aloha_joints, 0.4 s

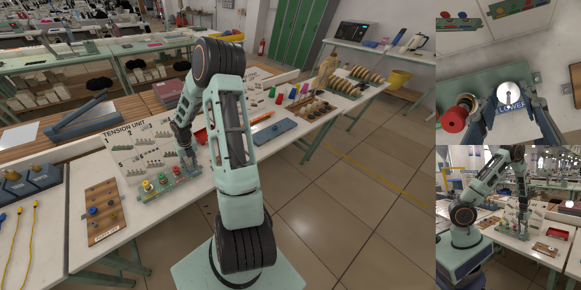R joints 26 41 22 111 -27 32 15, 486 -67 55, 1 -1 -100, -1 -100 1, 41. Torso joints 387. Base. Camera -13 90 725, 58 -39 -71, -56 -83 0
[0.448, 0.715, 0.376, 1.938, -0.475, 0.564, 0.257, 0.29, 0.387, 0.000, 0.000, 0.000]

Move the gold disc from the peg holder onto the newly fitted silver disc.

[0.449, 0.712, 0.377, 1.941, -0.474, 0.564, 0.256, 0.38, 0.387, 0.000, 0.000, 0.000]
